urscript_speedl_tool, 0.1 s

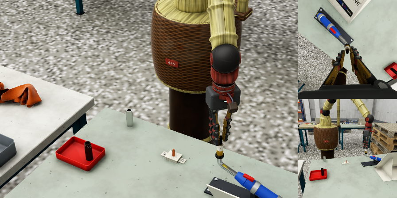R 192 986 1186, 0 100 0, -97 0 -26, 19. Base. Camera 1209, -2 58 82, 100 3 0

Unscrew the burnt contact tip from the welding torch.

speedl(in_tool([0.000, 0.000, 0.000, 0.00, 0.00, 0.00]), a=5)
rq_move(255)
set_base([0.000, 0.000, 0.00])
